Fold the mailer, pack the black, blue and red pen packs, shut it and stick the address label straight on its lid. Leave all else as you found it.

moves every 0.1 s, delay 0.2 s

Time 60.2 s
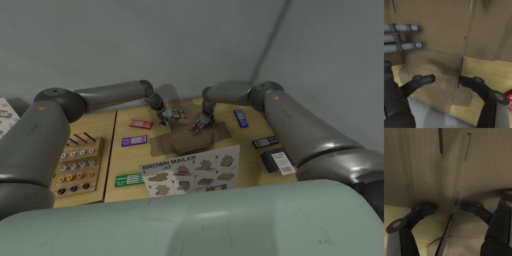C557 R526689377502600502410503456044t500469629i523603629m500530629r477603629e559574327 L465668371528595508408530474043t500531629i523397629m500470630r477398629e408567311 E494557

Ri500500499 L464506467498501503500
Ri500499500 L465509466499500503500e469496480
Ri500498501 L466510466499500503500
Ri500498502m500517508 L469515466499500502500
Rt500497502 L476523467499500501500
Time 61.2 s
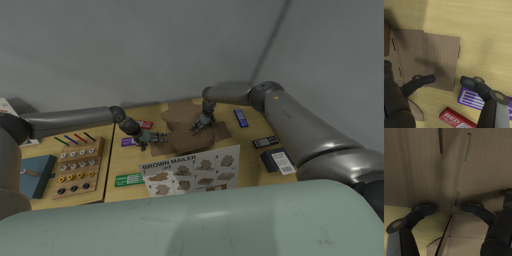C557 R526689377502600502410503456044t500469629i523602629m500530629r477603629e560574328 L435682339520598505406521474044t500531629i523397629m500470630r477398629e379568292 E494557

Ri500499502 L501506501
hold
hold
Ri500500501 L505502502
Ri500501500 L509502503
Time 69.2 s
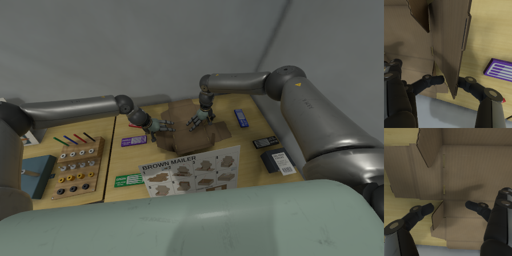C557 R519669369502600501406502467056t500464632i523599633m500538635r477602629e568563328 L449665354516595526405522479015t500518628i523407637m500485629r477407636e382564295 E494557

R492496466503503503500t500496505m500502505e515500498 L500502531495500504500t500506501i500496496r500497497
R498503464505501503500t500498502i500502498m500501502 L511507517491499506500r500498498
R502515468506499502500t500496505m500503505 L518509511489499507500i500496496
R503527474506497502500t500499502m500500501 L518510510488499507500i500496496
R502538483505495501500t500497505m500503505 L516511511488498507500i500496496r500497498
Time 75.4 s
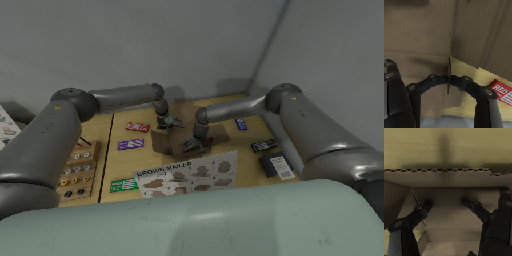C557 R508685342496599515406501467057t500460642i523599633m500534644r477597634e573575325 L459676364499600507404501473000t500511629i523401632m500495631r477398630e415569313 E494557

L505498483503501500500i500503502r500506505e492497498
L506500483503501500500i500502502m500524481r500507505
L508501483503501500500i500502501m500524480r500507504
L508503482502500500500i500502501r500506504
L507507482502501500500r500507504
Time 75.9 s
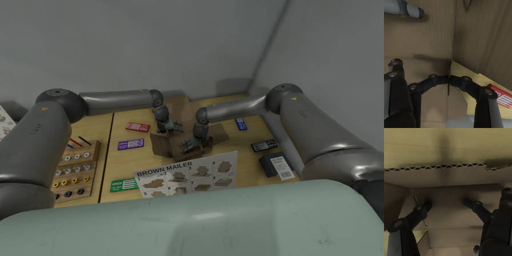C557 R508685341495599515406501466061t500459642i523600631m500537644r477597634e573575325 L461675357499599514404503473000t500511629i523409639m500495631r477408638e409568311 E494557

L507510483502501500500r500507504
L507512483502501500500m500525479r500504502
L505512488t500485491r500503501
hold
L502507498499501500500t500486493m500525478r500503501
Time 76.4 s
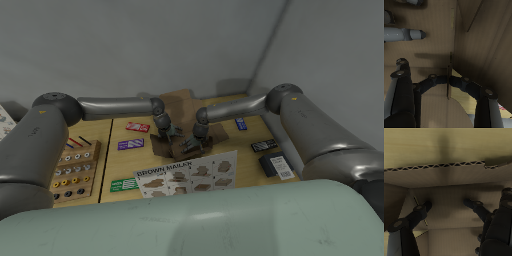C557 R508686342495599515406500467062t500459642i523600631m500538644r477597634e573575326 L463676350498598520404504473000t500511627i523416643m500495632r477418643e406570310 E494557

hold
hold
L500508495499498500500
L499509491499494500500
L500510490499493499500m500526477r500502501
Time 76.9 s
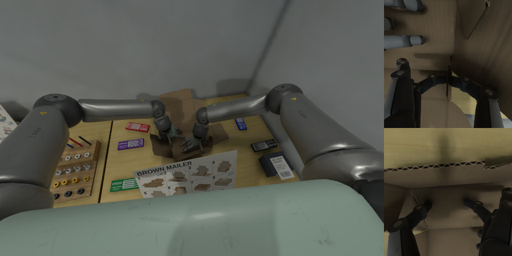C557 R508686342495599515406500467062t500459642i523600631m500538644r477597634e573575326 L464677349498598521404504472000t500511627i523416643m500495632r477421644e406571310 E494557

L501511491499493499500
L501512491499493499500
L500511492499494499500
L498509495
L498506497499498500500
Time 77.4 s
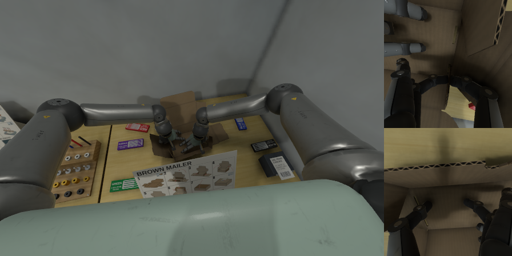C557 R508685342495599515406500467062t500459642i523600631m500539644r477597634e573575326 L464680344497598521409506460000t500511628i523416643m500495631r477422645e405574309 E494557

hold
hold
R503498498501497499500r500504497
R502483495501495499500i500501499
R501468494501494500500t500495502i500502498m500505501
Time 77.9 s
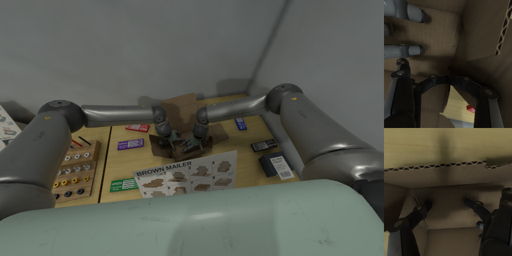C557 R508685342495599515406500466063t500459642i523600631m500540645r477597634e573575326 L464681343497598521409506458000t500511629i523416643m500495631r477422645e405575308 E494557

R504458493501494500500t500497502i500502498m500502500r500504496e512471504 L498503498500500501500
R511455494500496499500t500494502m500505500 L499506497498502504500
R517455497498499499500t500499501m500501500r500504496 L500509496496503508500
R521465502493505499500t500496500m500504500r500502498 L500511495496504510500
R522479505489511499500t500499500m500502500 L501511495496504509500
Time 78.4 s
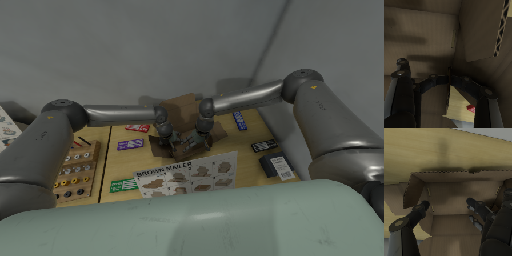C557 R511666338494599515409501458077t500452645i523602629m500546647r477599633e579564326 L464682342493598519409502460000t500511629i523416643m500496630r477423645e407575308 E494557

R520487508488514499500t500495500m500505500 L500508497497502506500
R518492508488514499500t500498500m500501500 L499505498498501503500
R517495508488515499500t500496500m500504500r500505496
R518496508488515499500t500499500m500501500e505497498
R518496508489515499500t500495500m500504500e501490500 L500505498e508501502
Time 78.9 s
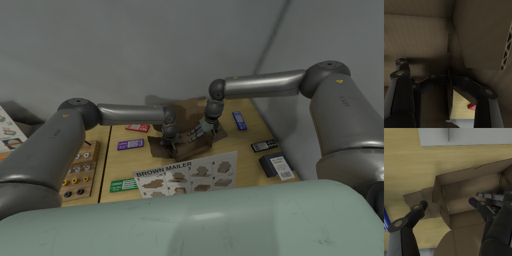C557 R522657341496600497402496479084t500449645i523602629m500550647r477598634e588557324 L464684341485597516407492463000t500511629i523415642m500496630r477423645e415576311 E494557

R518495508489515499500t500498500m500501500r500503497e500490501 Le508500502
R517495507489514499500t500496500m500504500e500496500
R517496507489514500500t500499500m500501500r500502498e501498499
R517497507489515500500t500496500m500504500r500503497e500500500
R515499507489515501500t500498500m500501500e498500501
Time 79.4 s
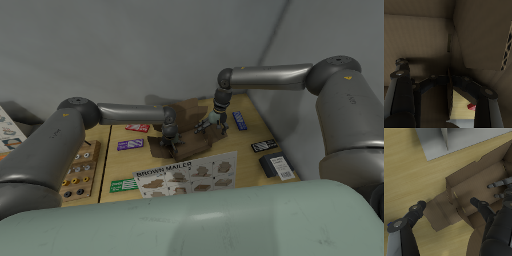C557 R532654345493597477400495508091t500445645i523602629m500554647r477600631e590553323 L464684341485597516407492463000t500511629i523415642m500496630r477423645e415576311 E494557

R514501506490515502500t500495500m500504500e500503500
R512502507490516503500t500498500m500501500e500507500
R510504506491516504500t500496500m500505500
R509506506491516504500t500499499m500502499
R508508505492516505500t500496499m500504499
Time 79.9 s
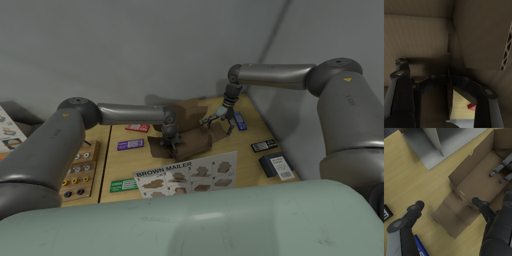C557 R539654349480590462408495538098t500441645i523602629m500557647r477600631e591554323 L464684341485597516407492463000t500511629i523415642m500496630r477423645e415576311 E494557

R505509505493516506500t500498500m500501500
R505509504493516506500t500495500m500504500
R504510503493516506500t500499500m500501500
R502511503494516507500t500497500m500503500
R502512503494516508500t500499500m500501500
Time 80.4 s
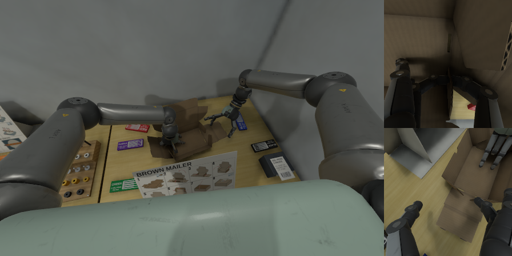C557 R542658351461582458422494562105t500438645i523602629m500561647r477600631e595562320 L464684341485597516407492463000t500511629i523415642m500496630r477423645e415576311 E494557

R501512502494516508500t500496500m500504500
R500512501494515508500t500493500m500507500
R499513501494515509500t500493500m500508500
R497514499493515509500t500499500m500499500
R495514497493514510500t500499500m500499500
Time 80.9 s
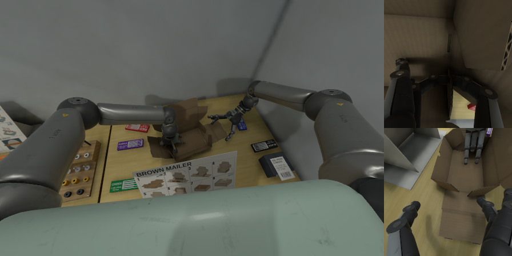C557 R543665353436569465447493585119t500431645i523602629m500568647r477600631e600573315 L464684341485597516407492463000t500511629i523415642m500496630r477423645e415576311 E494557

R494514497494514511500t500501500m500498500
R493515495494514512500
R491515494494513512500t500503500m500499500r500502498
R490516493494513512500t500503501m500496501
R490515493494512511500t500509502i500497503m500485503r500500499
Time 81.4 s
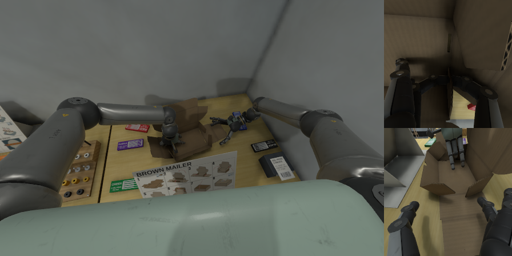C557 R540674352416550477472497596119t500431645i523602629m500567647r477600631e602586308 L464684341485597516407492463000t500511629i523415642m500496630r477423645e415576311 E494557

R494509495496508507500t500501500i500501500m500499500r500503497
Rt500505501i500499501m500493501r500503498
Rt500498499i500501499m500506498r500502498
R499500499r500504496
Rt500497499i500503497
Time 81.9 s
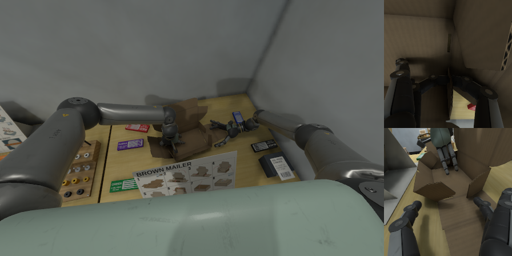C557 R537678351408537487486501599106t500436646i523601631m500559648r477600632e602597301 L464684341485597516407492463000t500511629i523415642m500496630r477423645e415576311 E494557

Rt500493498m500509498
Rt500481492m500520493
Rt500471486i500504496m500526489
Rt500470482i500505494m500527486
Rm500520488
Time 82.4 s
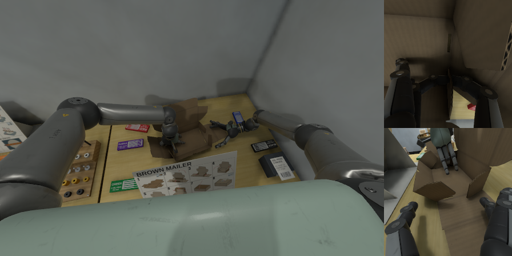C557 R537679351408537487486501599126t500424642i523600631m500576643r477603629e602597301 L464684341485597516407492463000t500511629i523415642m500496630r477423645e415576311 E494557

Rt500487490m500513492
Rm500506495
Rt500497497m500502498
L500505498
R502499498 L502505498 B500500502
R506499496500502500500 L506505498498502502500 B501500506
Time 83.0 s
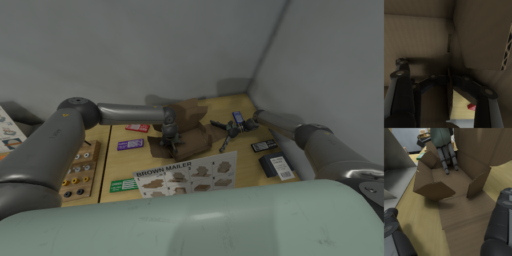C557 R537679351408537487486501599126t500398626i523601631m500602629r477603629e602597301 L464684341485597516407492463000t500511629i523415642m500496630r477423645e415576311 E494557

R509499493500503501500 L510505498498503502500 B502500511
R513499492500503501500 L513505498499504502500 B503500514
R515499491500503500500 L515505498499505502500 B504500517
R517499490500504500500 L517505498498505502500 B504500519
R518500488500504500500 L518505498498505502500 B504500521
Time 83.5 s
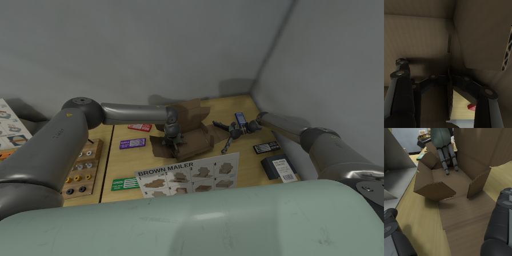C557 R541678349407536490489500599126t500398625i523601631m500601629r477603629e606597297 L467684341485597517406492466000t500511629i523415642m500496630r477423645e418576312 E494557

R517500488500504500500 L517505498499505502500 B503500520
R516499489500504500500e517496484 L516505498499505502500 B503500519
R514499490500503500500 L514505497499504502500 B503500516
R511499491500503500500 L512505497499504502500 B503500514
R507500494 L509505497 B502500510
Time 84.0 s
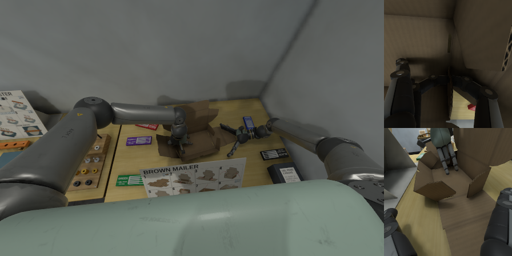C557 R550678343407537497497500600126t500398625i523601631m500601629r477603629e616596288 L476684341487598518404492473000t500511629i523415643m500496630r477423645e425577313 E494557

R504499496 L505505498 B501500506
hold
R500499499
hold
hold
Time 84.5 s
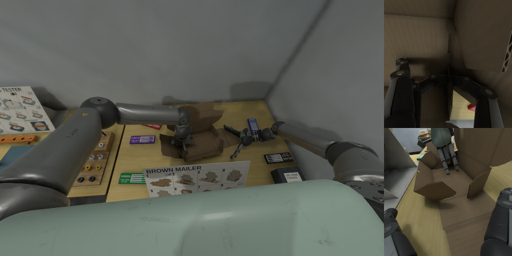C557 R554678341407537499499500600126t500398625i523601631m500601629r477603629e619595284 L481684341488598518403492476000t500511629i523415642m500496630r477423645e428578313 E494557

L499500499500500500500 E499501
E491502
L499501500 E478504
E472504
E478503
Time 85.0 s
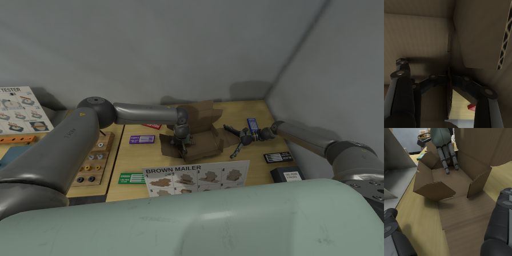C557 R553678341407537498498500600126t500398625i523601631m500601629r477603629e619595285 L480683341489598519403494475000t500511629i523415643m500496630r477423645e425577312 E494557

hold
hold
hold
hold
hold
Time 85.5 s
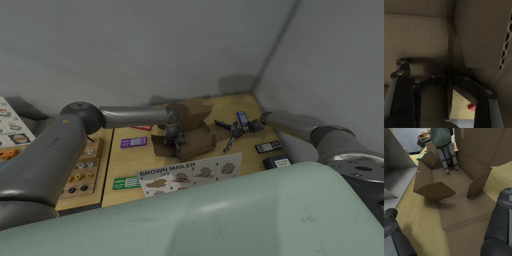C558 R542678347408537489488500599126t500398625i523601631m500601629r477603629e613595297 L469683339486598517406493465000t500511629i523415643m500496630r477423645e418577305 E488558

hold
R496500499500500502500t500502502i500499500m500497502r500497502 L499504499499501502500
R493502500500500503500t500505505i500496502m500494504r500494504 L499507499498501503500
R492503500500501504500i500496501r500495503
R492503501500501504500t500506505i500497499m500494503r500495502 L499506500
R491503500499501504500t500506505i500495501m500495503
R490503500499500503500t500505504i500494502m500495503r500496502
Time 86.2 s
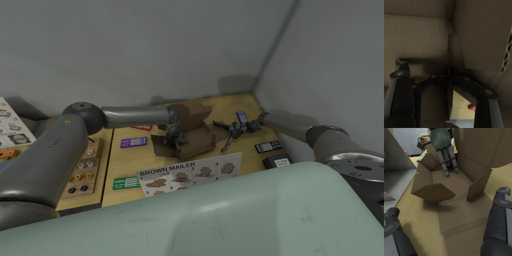C558 R540679347406533489489500599126t500401628i523596635m500597632r477597632e610597298 L469684339485598517406492466000t500511629i523415642m500496630r477423645e419578305 E488558

R487502498500500502500t500504504i500497502m500495504r500495504
R484501497t500504504i500497502m500496503r500495504
R483500497500500501500t500502501m500498501r500499500
R485499501t500509506i500495503m500495503r500495503
R488499508500499501500t500502501i500499500m500499500r500498501
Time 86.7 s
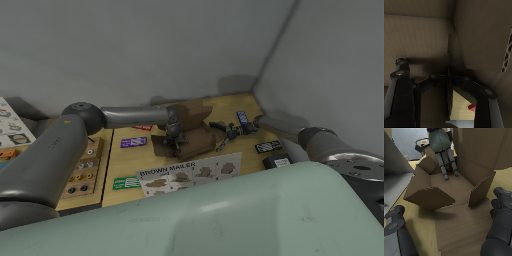C558 R534680347405528490489500599126t500407634i523589637m500589637r477591636e607601299 L469684339486598517406493466000t500511629i523415642m500496630r477423645e419578305 E488558

R490499513500499501500
R491499516500498501500i500502499m500502499
R491499514500497501500
R489499510500494501500
R488500506500490501500t500499500i500499501m500498501r500499501
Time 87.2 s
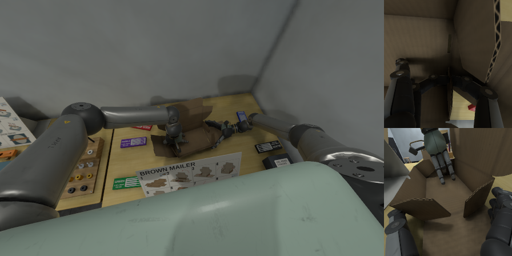C558 R528680351404526488488500599126t500410636i523587638m500587638r477588638e599602304 L469684339486598517406493466000t500511629i523415642m500496630r477423645e419578305 E488558

R487499503500486501500t500502501m500498501
R487498500500486500500t500507504i500496502m500496502r500497502
R491498499501490499500t500506504i500498501m500498501r500498501
R496499499
R498499499500499500500
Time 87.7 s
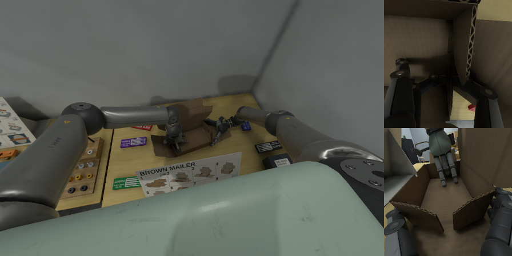C558 R522680354408524469469500595126t500408634i523587638m500587638r477587639e579600317 L469684339486598517406493466000t500511629i523415642m500496630r477423645e419578305 E488558

Rt500504503i500498501m500499501r500499500
Rt500504503i500497502r500499501
hold
hold
Rt500505503i500496502m500498501r500498501
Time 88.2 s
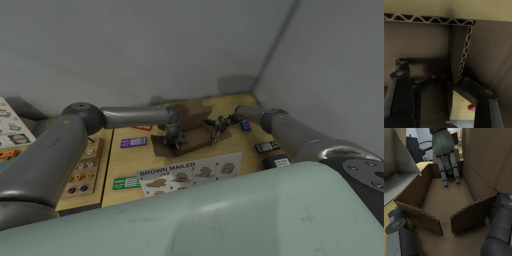C558 R521680354409524466465500594126t500410636i523587638m500585639r477585639e576599318 L469684339486598517406493465000t500511629i523415642m500496630r477423645e419578305 E488558

hold
Rm500498501
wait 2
L498503498498500503500t500492496i500499500m500514490
L497502498498499503500t500500501m500501500
L497501497t500501500m500500499
L497499496499499502500t500500499i500502501m500501500
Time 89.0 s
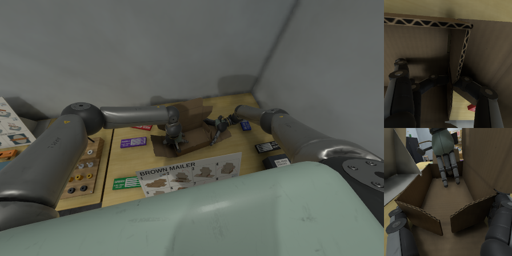C558 R522680354409524466465500594126t500411636i523585639m500583640r477583641e576599318 L469684339486598516407492465000t500511629i523414642m500495631r477423645e419578305 E488558

R498499497 L497498496499498502500t500500499i500504502m500501499
L497495497i500502501m500500499r500498499
Ri500497502m500499501 L498484499500499501500t500503499i500499500m500496499r500497499e501488504
Rm500498501r500499501 L498472501500500500500t500501499i500498499m500498499r500496498e498474507
Rt500505503i500495503m500497502r500498501 L498463498501501497500t500505500i500499500m500495500e491463507
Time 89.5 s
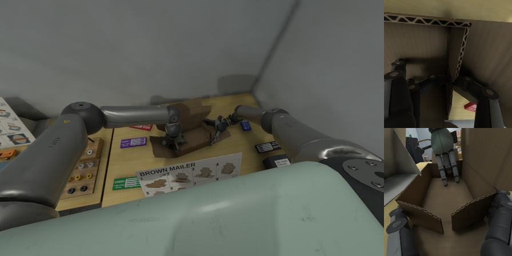C558 R521680354409524466465500594126t500411637i523585639m500583640r477583641e577599318 L468682337484598515408490462001t500513629i523414642m500494631r477422645e420577305 E488558

Rt500505503m500496502 L497457494501501494500t500502500i500495496r500492496e478460502
Rt500506503i500494503m500495502r500497501 L494455490502501490500t500505500i500492494m500493500r500488493e461468492
Rt500507504m500495503r500497502 L492457488503502486500t500502500i500490493m500497500r500487491e451474483
Rt500507504i500494503r500497502 L485468486504502484500t500504500i500492494m500495500r500487491e441486472
Rt500508504m500495502r500496502 L480482486504501483500t500502500i500489491m500498500r500490493
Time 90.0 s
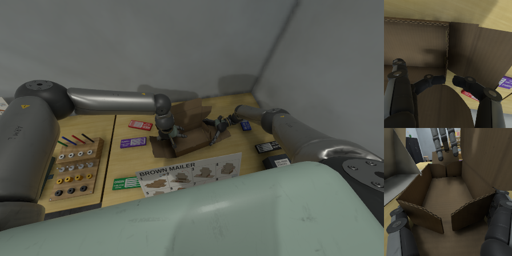C558 R521680354409524466465500594126t500413638i523583641m500582641r477582641e577599317 L466660335495598518407502464013t500518629i523410640m500487630r477411639e409560305 E488558

Rt500509505m500494503r500494503 L477493486504500482500t500505500m500495500r500493495
Rt500509505i500495503m500493503 L475497486505500482500t500502500m500498500
L474499486505500482500t500502500m500497500
Rt500511506i500494503m500493503r500493503 L474500486506500482500t500499500i500496496m500499500r500499499
Rt500512506i500493503m500492503r500492503 L475502486506499483500
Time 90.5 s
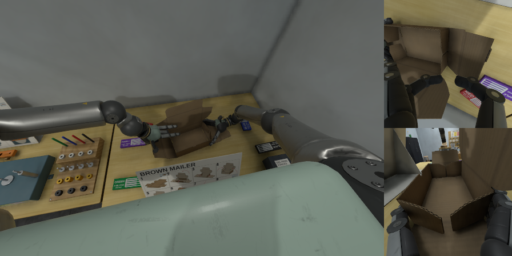C558 R521680354409524466465500594126t500414638i523582642m500581642r477581642e577599318 L456653328527593527412535467021t500521629i523400632m500483630r477399631e377559283 E488558

Rt500513506r500491503 L474506485507498483500i500497497
Rt500514507i500493503m500491504r500491504 L475511485509498484500t500497500i500498498m500503499r500499499
L474517485510497485500t500498500i500497497m500501500r500498498
Rt500516507m500491504r500490504 L477521486510496485500m500502500r500498498
L481525487511495486500t500497499i500499499m500505498r500501500e498511476
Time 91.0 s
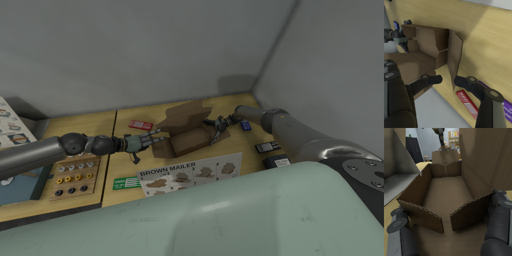C558 R521680354409524466465500594126t500414638i523581642m500580643r477580643e577599318 L443656321552576539428564472019t500520628i523401632m500483630r477400631e358565249 E488558

Rt500518508i500493503m500489504r500489504 L494535490510495489500t500501500i500496497m500500501r500498498
L508539494508495492500t500498499i500497497m500503499r500498498
Rt500519509i500492504m500488505r500488505 L511526498t500500501i500496496m500498501r500497498
L506509499t500499501
Rt500521509i500491504m500488505r500487505 Lr500496496
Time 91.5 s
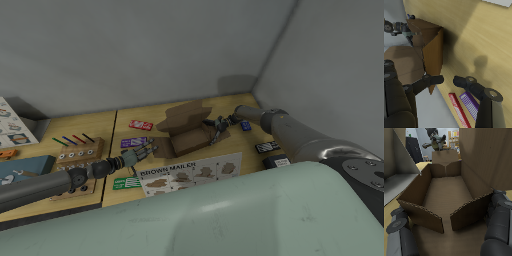C558 R521680354409524466465500594126t500414638i523580642m500579643r477580643e577600318 L438671316562557554444580479015t500518628i523400631m500485630r477402633e358574239 E488558

hold
Rt500522509m500486505r500485505
Rt500523510
L501499500
L502498500
hold
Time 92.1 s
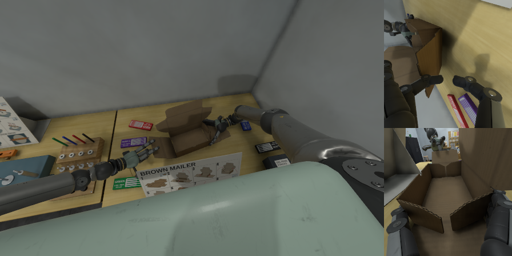C558 R521680354409524466465500594126t500414638i523580642m500579643r477579643e577599318 L439674316562556555445581479016t500518629i523397629m500484630r477398629e359576240 E488558

Rm500486506r500484506
hold
hold
L512498502501499499500t500501500m500499500
L523496506501499498500t500502500m500498500
L528494507501499497500
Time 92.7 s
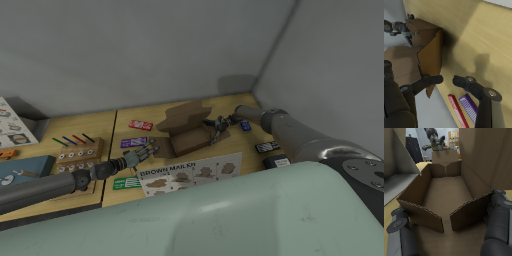C558 R521680354409524466465500594126t500414638i523580642m500579643r477579643e577599318 L440673316562556555445581479016t500518629i523397629m500484630r477398629e359576240 E488558

L528494508501499497500
L527495508501499498500t500502500m500497500e508510517
L527495508501499498500
Rt500523509i500492503m500484505r500483506 L527495509501500498500t500503500m500496501
L528495509501501498500t500502500
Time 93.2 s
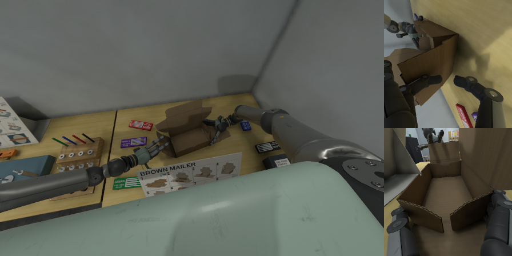C558 R521680354409524466465500594126t500414638i523580642m500579643r477579643e577599318 L455671321563552557450584479020t500520629i523397629m500482630r477398629e362582247 E488558

L527497509499502500500t500504500i500501501m500493502
Rt500530512i500486506m500488505r500488505 L526500510496504504500t500501500i500504504m500495501
L526502510493505508500t500504500i500505505m500490501
L526505510491505512500t500501500m500491502
L519506507491504515500t500503500i500504504m500485503e515492537
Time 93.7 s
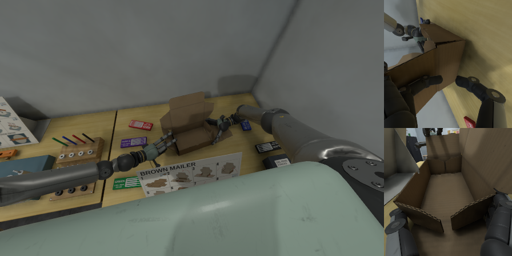C558 R524680355409525466465500594126t500414638i523581641m500580642r477580643e577599318 L465669325567551554451585480021t500523629i523393625m500484629r477398629e366585253 E488558

L514506505492503516500t500503500i500505505m500483504
L513510504493502514500m500482505
L510512503495501511500m500481506
L505508502i500505505m500483508
Li500501500
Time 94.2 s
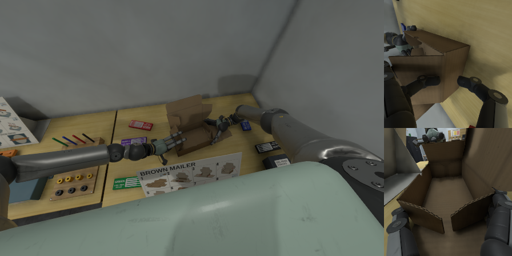C558 R523680355409525466465500594126t500415639i523581642m500581642r477581643e577599318 L472673328557570543434570474030t500526629i523397629m500478625r477398629e371583267 E488558

Li500499499m500484511
Li500497497
L504504501m500483512
Li500497497m500483513
Li500497497m500482513
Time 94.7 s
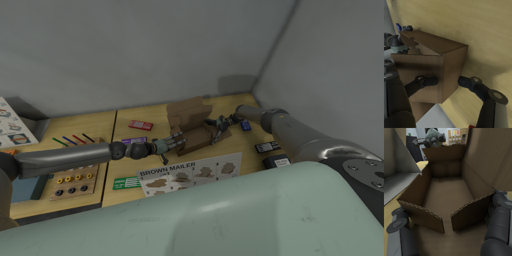C558 R524680355409525466465500594126t500415639i523581642m500581642r477581643e577599318 L472674328556572542432568473033t500527628i523399630m500476625r477398629e372583269 E488558

hold
Li500498498m500483511
Lm500483511
hold
hold
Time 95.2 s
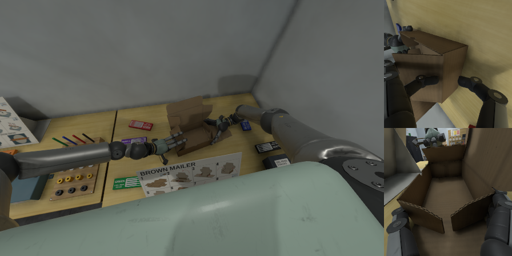C558 R524680355409525466465500594126t500415639i523581642m500581642r477581643e577599318 L471673328556572542432568473033t500527629i523399630m500476628r477398629e372583269 E488558

hold
hold
hold
hold
hold
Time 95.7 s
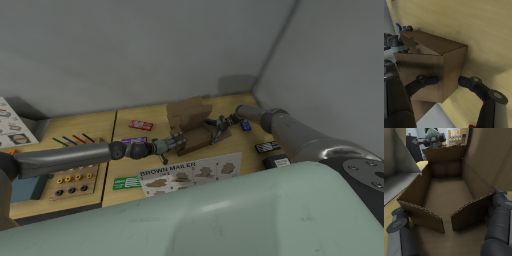C558 R524680355409525466465500594126t500415639i523581642m500581642r477581643e577599318 L471673328556572542432568473032t500527629i523399630m500477628r477398629e372582269 E488558

L505502502500500500500t500502500m500480510
L505499502500500498500
L505496502501500496500t500504500m500475509
L506494503502500496500t500500501m500478509
L506496501500501499500t500503500m500478505
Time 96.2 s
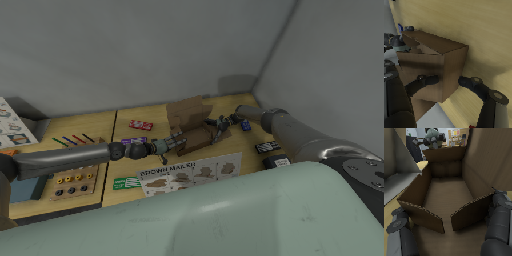C558 R523680355409525466465500594126t500415639i523581642m500581642r477581643e577599318 L472672328558570542434570473036t500528629i523399630m500475630r477398629e372583268 E488558

L506498501499501502500t500504500m500484502
L506502502497500508500t500505501m500491500
L507506502494500514500m500498500
L507508501493500516500m500503500e522492534
L505508501494500516500m500507499
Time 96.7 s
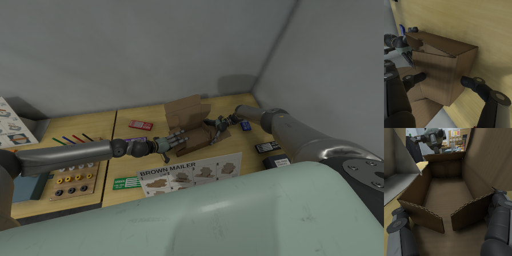C558 R522680354409525466465500594126t500415639i523581642m500581642r477581643e577599318 L475671329555573540431567473064t500533630i523399630m500451635r477398629e373582270 E488558

L502506500496500511500t500501500m500510499
Lm500511499
Lt500503503i500499499m500512498
Lt500498503m500516499r500502502
Lt500497502i500501501r500503503
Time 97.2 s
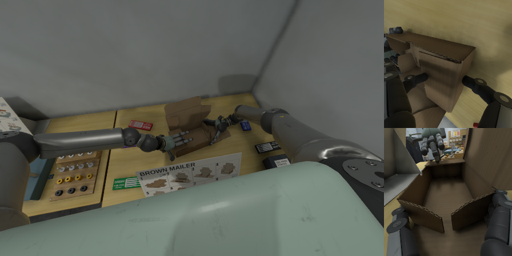C558 R521680354409525466465500594126t500415639i523581642m500581642r477581643e577599318 L476674329541584535421552468061t500535631i523399631m500456634r477398629e381580281 E488558

Lt500495500i500502501m500510500r500504504
Li500502501r500506505
Li500501501r500504503
Li500504503r500501501
Li500505504r500502501
